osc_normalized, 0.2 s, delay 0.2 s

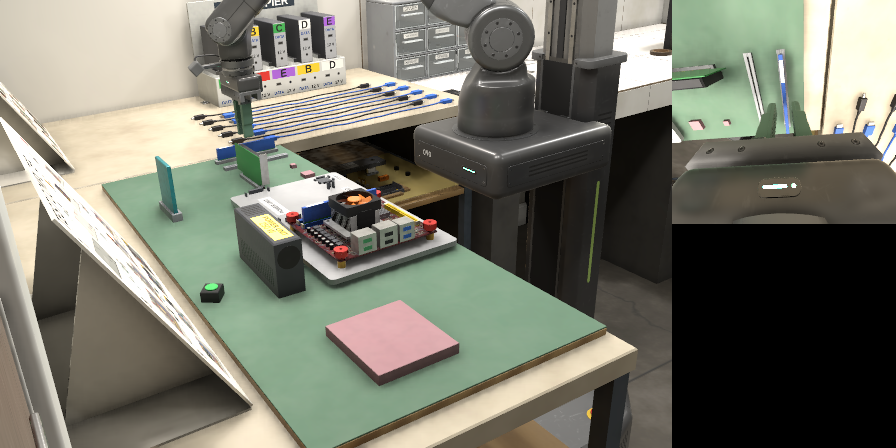R 440 -356 74, -1 0 -100, -1 -100 0, 21. Base. Camera 966 997 483, -43 -80 -41, -87 50 -6

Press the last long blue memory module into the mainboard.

[0.000, 0.000, 0.000, 0.000, 0.000, 0.000, 0.61, 0.000, 0.000, 0.000]
